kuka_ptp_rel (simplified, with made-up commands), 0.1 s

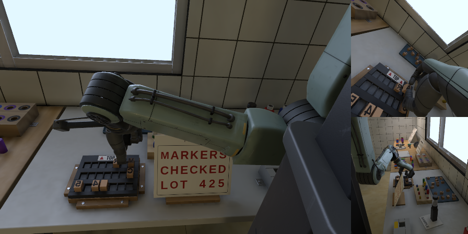R joints -95 -2 101 -36 -96 72, 159 397 62, -1 -10 -100, 96 27 -3, 7, tips 22 38 128, 24 73 131, 8 54 76, -13 51 67. Torso joints 730. Base. Camera -239 199 470, 83 14 -54, 22 -97 8

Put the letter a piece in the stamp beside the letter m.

PTP_REL {A1 -0.22, A2 0.02, A3 -0.49, A4 -0.36, A5 0.30, A6 -0.18}
GRIP(0.0)
